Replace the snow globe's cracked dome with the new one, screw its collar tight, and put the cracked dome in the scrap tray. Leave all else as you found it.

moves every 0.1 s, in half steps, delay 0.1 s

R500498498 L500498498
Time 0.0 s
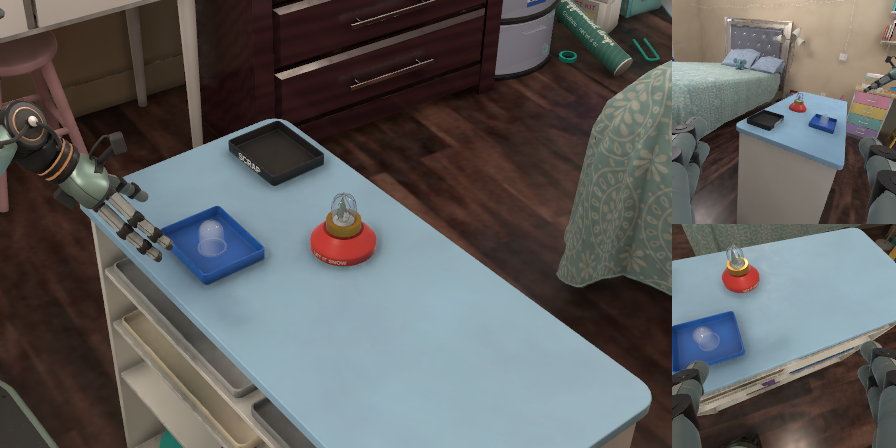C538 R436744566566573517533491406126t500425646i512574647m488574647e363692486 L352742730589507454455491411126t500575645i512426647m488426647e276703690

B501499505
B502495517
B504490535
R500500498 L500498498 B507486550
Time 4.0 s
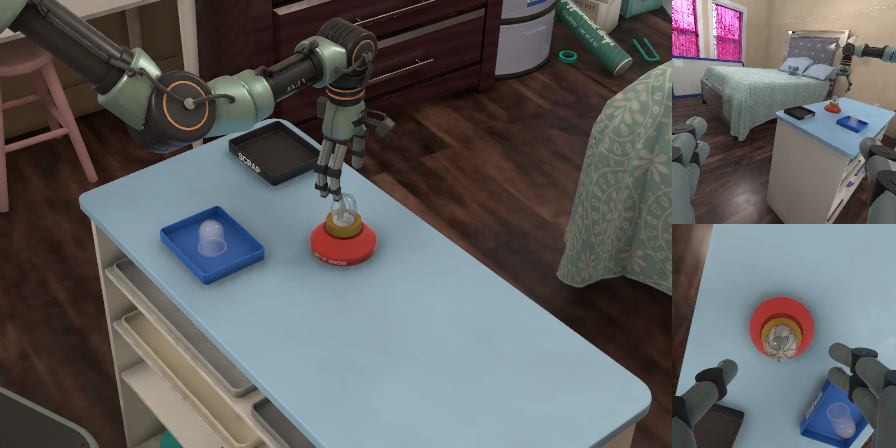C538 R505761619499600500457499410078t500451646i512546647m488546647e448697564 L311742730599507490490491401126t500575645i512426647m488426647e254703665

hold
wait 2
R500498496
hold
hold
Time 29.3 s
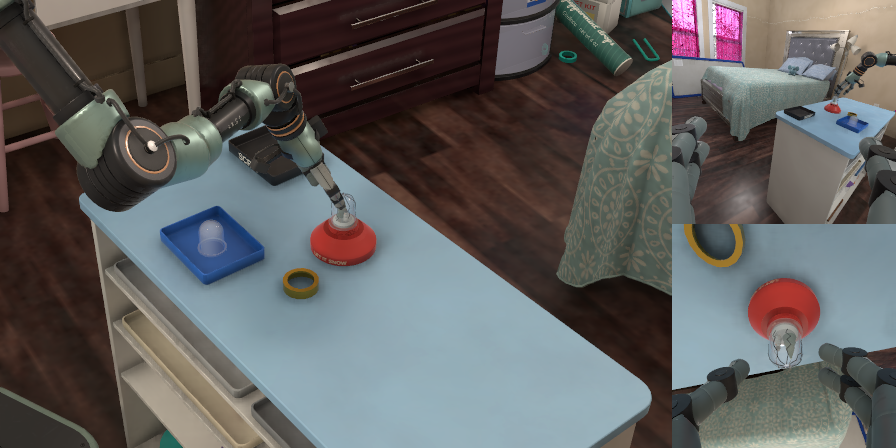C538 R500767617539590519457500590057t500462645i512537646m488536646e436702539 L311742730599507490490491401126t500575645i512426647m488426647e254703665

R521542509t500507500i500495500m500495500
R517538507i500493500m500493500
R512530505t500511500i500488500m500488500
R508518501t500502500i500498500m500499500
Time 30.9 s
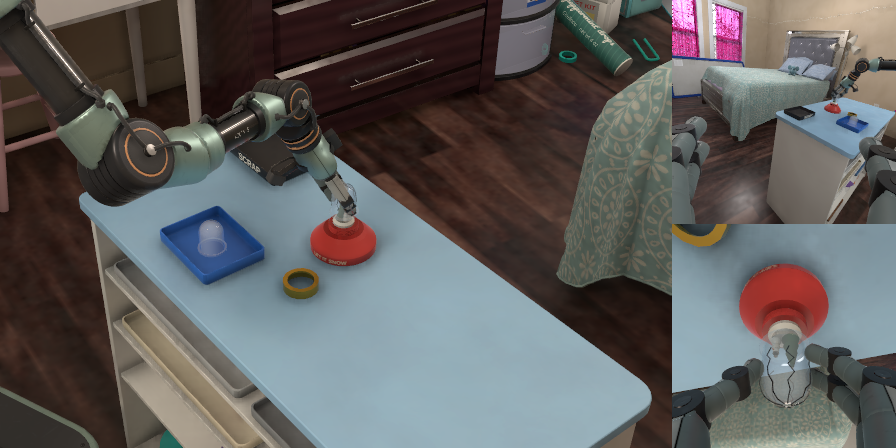C538 R505771619540590519457500590035t500474645i512526647m488526647e436704544 L311742730599507490490491401126t500575645i512426647m488426647e254703665

R482458535500490500500
R472474554500486500500
R463494573500482500500
R456506585500480500500
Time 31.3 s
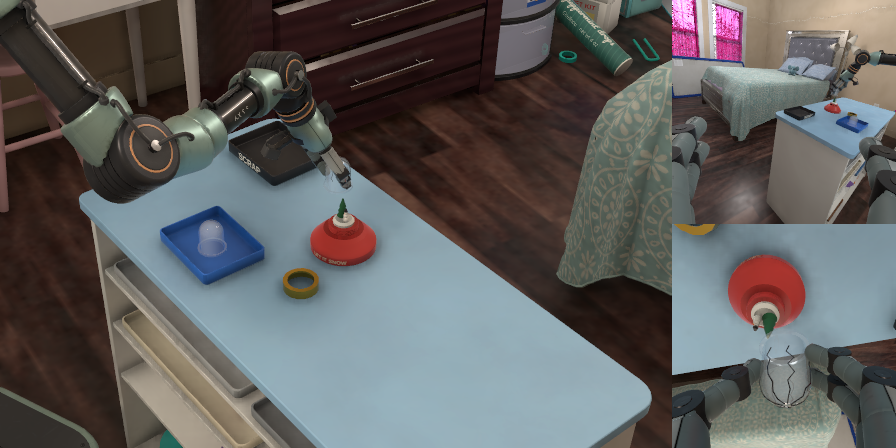C538 R501763626539590522451500587035t500474645i512526647m488526647e437704546 L311742730599507490490491401126t500575645i512426647m488426647e254703665

R452514593500478500500
R452514591500478500500
R452514591500476500500
R452514591500476500500
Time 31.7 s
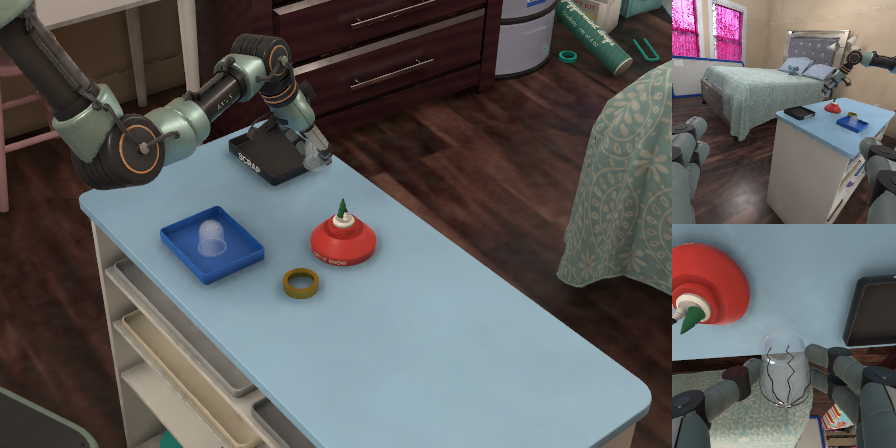C538 R492765645535590527438500579035t500474645i512526647m488526647e429712562 L311742730599507490490491401126t500575645i512426647m488426647e254703665

R452514593502476500500
R454514591502478500500
R456520587500480500500
R457526583500482500500
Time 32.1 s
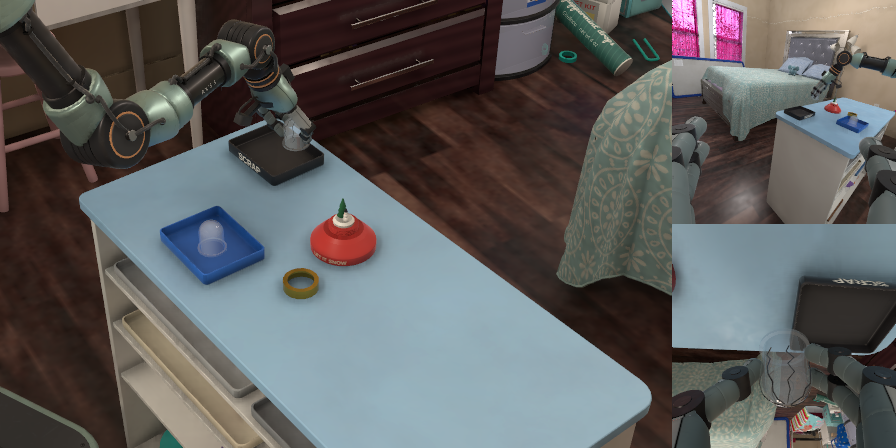C538 R482769665529590533426500567035t500474645i512526647m488526647e421714579 L311742730599507490490491401126t500575645i512426647m488426647e254703665

R465530569500486500500t500508498i500493498
R470530556500490500500t500509498i500492498
R477524542502492500500t500510497m500493498
R486516525t500511497i500491497m500492498
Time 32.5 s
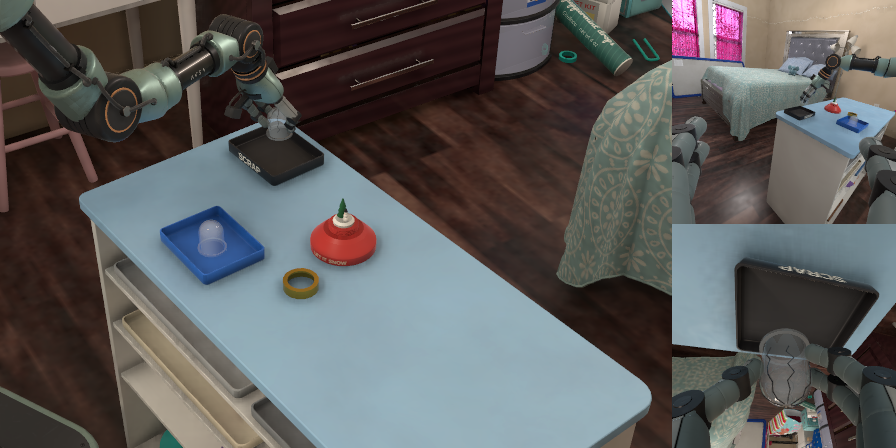C538 R474775681526590535419500558035t500474645i512526647m488526647e416712593 L311742730599507490490491401126t500575645i512426647m488426647e254703665

R495508508500498500500t500509498i500492498m500493499
Rt500507498i500494498m500495499
hold
hold
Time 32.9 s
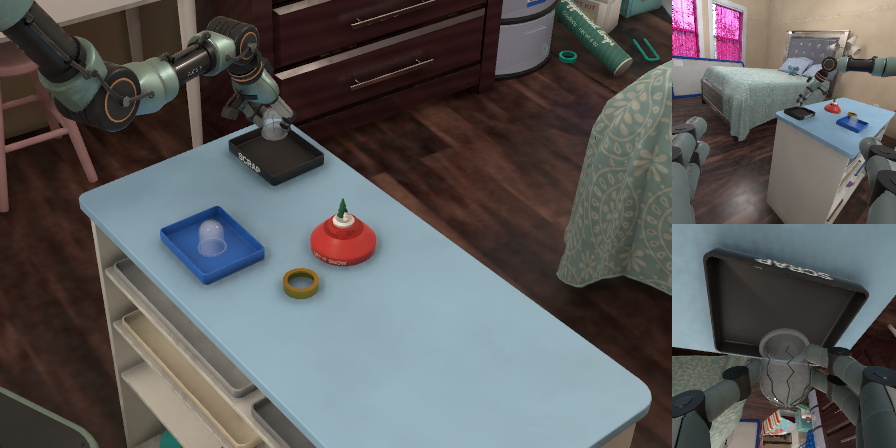C538 R472778685525590536417501556035t500474645i512525646m488526647e416711597 L311742730599507490490491401126t500575645i512426647m488426647e254703664

hold
hold
R502498498
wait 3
R502506496
